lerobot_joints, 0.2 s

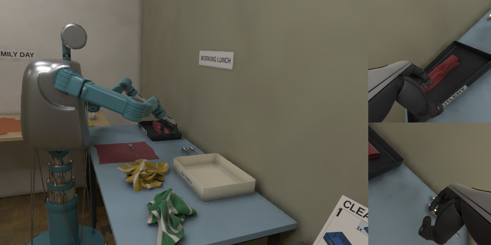R joints 74 31 -83 93 37 -71 69, 569 -121 78, 0 0 -100, 100 0 0, 7, tips 18 31 106, 18 63 107, 6 43 73. L joints 36 32 -24 117 26 -96 34, 505 231 134, 0 0 -100, -100 0 0, 46, tips 15 -16 124, 21 -78 126, 4 -77 125. Torso joints 345. Base. Camera 29 -1568 551, 39 89 -24, 92 -39 5
{"right_j1.pos": 73.9, "right_j2.pos": 30.5, "right_j3.pos": -82.8, "right_j4.pos": 93.5, "right_j5.pos": 37.1, "right_j6.pos": -71.3, "right_j7.pos": 68.7, "right_grip.pos": 8, "right_thumb_x.pos": 17.5, "right_thumb_y.pos": 30.7, "right_thumb_z.pos": 106.1, "right_index_x.pos": 17.9, "right_index_y.pos": 62.7, "right_index_z.pos": 107.3, "right_middle_x.pos": 6.4, "right_middle_y.pos": 43.3, "right_middle_z.pos": 73.5, "left_j1.pos": 36.1, "left_j2.pos": 32.1, "left_j3.pos": -24.4, "left_j4.pos": 117.5, "left_j5.pos": 25.6, "left_j6.pos": -96.0, "left_j7.pos": 34.0, "left_grip.pos": 48, "left_thumb_x.pos": 15.0, "left_thumb_y.pos": -16.3, "left_thumb_z.pos": 124.2, "left_index_x.pos": 21.2, "left_index_y.pos": -77.9, "left_index_z.pos": 125.5, "left_middle_x.pos": 3.8, "left_middle_y.pos": -77.4, "left_middle_z.pos": 125.0, "t1.pos": 344.9, "forward.pos": 0.0, "left.pos": 0.0, "turn_left.pos": 0.0}

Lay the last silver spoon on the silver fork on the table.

{"right_j1.pos": 73.8, "right_j2.pos": 32.3, "right_j3.pos": -82.0, "right_j4.pos": 90.9, "right_j5.pos": 38.3, "right_j6.pos": -68.6, "right_j7.pos": 65.7, "right_grip.pos": 9, "right_thumb_x.pos": 17.5, "right_thumb_y.pos": 30.1, "right_thumb_z.pos": 106.6, "right_index_x.pos": 17.9, "right_index_y.pos": 63.3, "right_index_z.pos": 107.7, "right_middle_x.pos": 6.4, "right_middle_y.pos": 43.4, "right_middle_z.pos": 74.8, "left_j1.pos": 36.2, "left_j2.pos": 32.1, "left_j3.pos": -24.4, "left_j4.pos": 117.5, "left_j5.pos": 25.6, "left_j6.pos": -96.0, "left_j7.pos": 34.0, "left_grip.pos": 48, "left_thumb_x.pos": 14.9, "left_thumb_y.pos": -15.8, "left_thumb_z.pos": 124.3, "left_index_x.pos": 21.4, "left_index_y.pos": -78.3, "left_index_z.pos": 125.4, "left_middle_x.pos": 3.7, "left_middle_y.pos": -77.5, "left_middle_z.pos": 125.0, "t1.pos": 344.9, "forward.pos": 0.0, "left.pos": 0.0, "turn_left.pos": 0.0}
